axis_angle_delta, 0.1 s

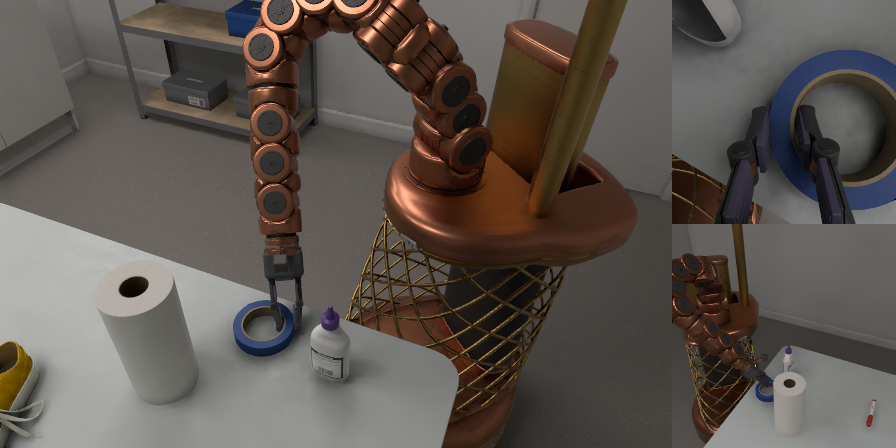R 463 163 772, 16 61 -78, 97 -25 0, 20. Camera 613 760 1534, -29 -70 -65, -93 37 1

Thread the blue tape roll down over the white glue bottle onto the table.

position: 0.1 0.0 0.6; rotation: -0.20 -0.98 -0.10 0.1; gripper: 0.0
